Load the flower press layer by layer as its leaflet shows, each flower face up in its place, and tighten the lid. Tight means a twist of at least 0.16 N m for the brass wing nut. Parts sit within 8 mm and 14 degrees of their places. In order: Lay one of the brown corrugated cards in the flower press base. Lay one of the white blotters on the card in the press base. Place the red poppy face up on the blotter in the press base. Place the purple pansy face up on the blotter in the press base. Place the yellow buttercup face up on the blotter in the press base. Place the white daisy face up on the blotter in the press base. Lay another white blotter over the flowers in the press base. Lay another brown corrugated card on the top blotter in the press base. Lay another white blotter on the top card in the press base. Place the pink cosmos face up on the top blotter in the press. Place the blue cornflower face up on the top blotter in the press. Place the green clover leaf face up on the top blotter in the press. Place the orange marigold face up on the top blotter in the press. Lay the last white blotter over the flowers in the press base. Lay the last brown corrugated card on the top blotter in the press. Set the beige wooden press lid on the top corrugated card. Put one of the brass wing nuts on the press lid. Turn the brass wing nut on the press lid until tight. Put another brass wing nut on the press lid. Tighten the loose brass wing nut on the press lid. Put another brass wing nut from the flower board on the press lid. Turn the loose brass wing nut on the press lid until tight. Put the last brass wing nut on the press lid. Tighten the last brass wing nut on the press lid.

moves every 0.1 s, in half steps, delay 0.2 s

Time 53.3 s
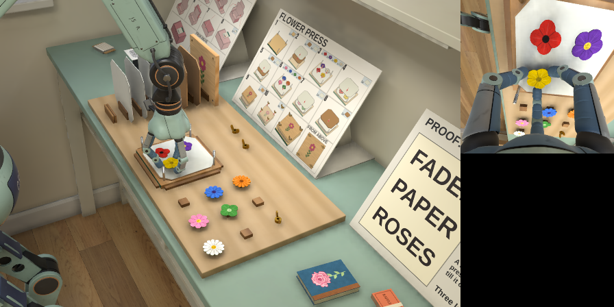C536 R472693509500600500599500513039t500474647i525515647m475514647e425558503

hold
Rt500497500i501500500m500499500
Ri499500500m501499500
hold
hold
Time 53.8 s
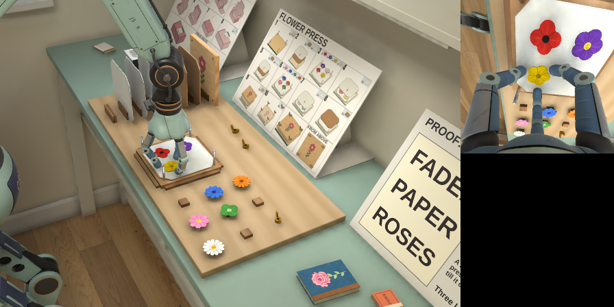C536 R472694509500600500599500513045t500470647i527515647m473515647e425558503

R500492500t500495500i504502500m496503500
R501478498
R505458487
R513446471m498501500
R525452445500502500500
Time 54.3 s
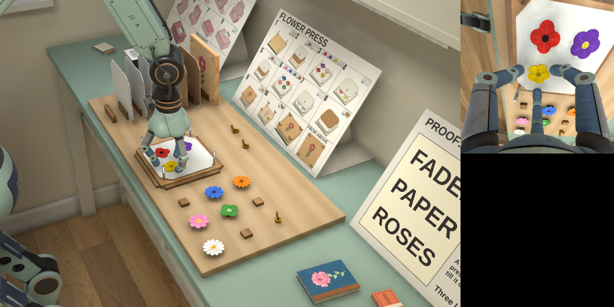C536 R472690508500600500599500513052t500465647i530517647m471517647e422555502

R535468421500504500500
R543486403500506500500
R546496393
R545502395498504499500
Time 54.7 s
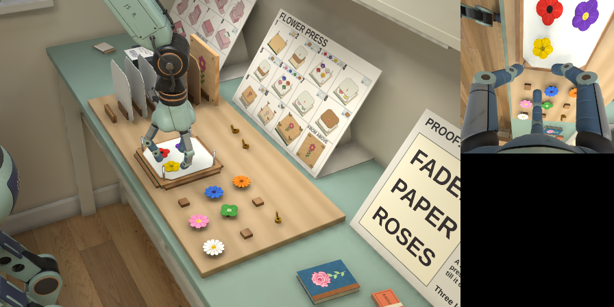C536 R478681494500600501599500511054t500465647i531517647m470518647e422554494

R544506401498506499500
R540512408
R536518415498504499500
R535520421498504499500
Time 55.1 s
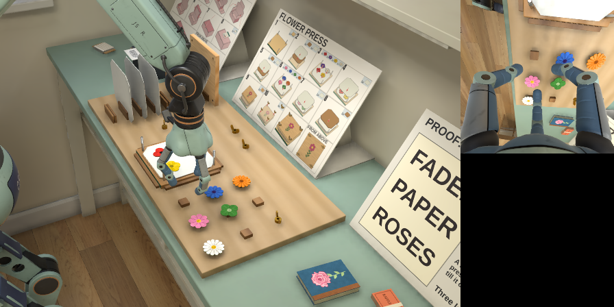C536 R487682472500600501600500507054t500465647i531517647m470518647e428560483

R534520423498504499500
R532520427498504499500
R530520432
R523514449500502500500
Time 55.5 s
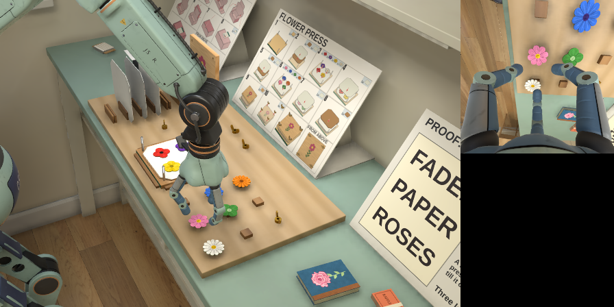C536 R495686454500600500600500504054t500465647i531517647m469518647e433568474

R515508467
R507504488499502497500
hold
R498500499
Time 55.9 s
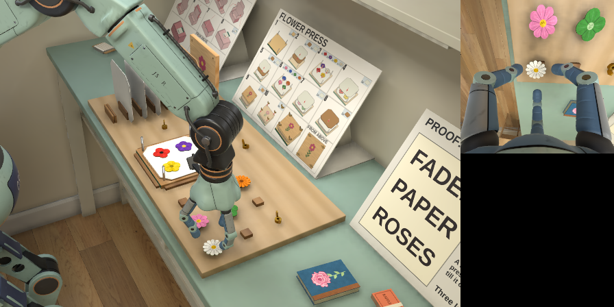C536 R499689444500600500600500503054t500465647i531517647m469518647e436573470

hold
hold
hold
hold
